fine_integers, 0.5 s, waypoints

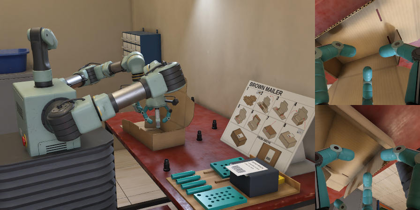R 489 19 105, 8 8 -99, -99 -8 -9, 50, tips 0 -33 134, 28 17 134, -28 17 134. L 505 188 119, 7 -14 -99, -1 99 -14, 43, tips 0 30 132, 26 -15 132, -26 -15 133. Base. Camera -209 -1326 604, 44 86 -26, 88 -47 -3
48851,1868,10453,-22237,20506,-20,4956,0,-3260,13363,2844,1650,13369,-2841,1651,13365,50512,18782,11927,-302,30633,-2217,4347,0,2997,13222,2569,-1478,13249,-2564,-1477,13283,0,0,0

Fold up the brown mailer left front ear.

52491,4466,6453,-15600,27274,-49,5610,0,-3560,13663,3144,1850,13769,-3141,1851,13765,46720,28713,9927,-1927,31197,-2258,6016,0,3900,14134,3405,-1945,14105,-3413,-1936,14139,7,-63,4
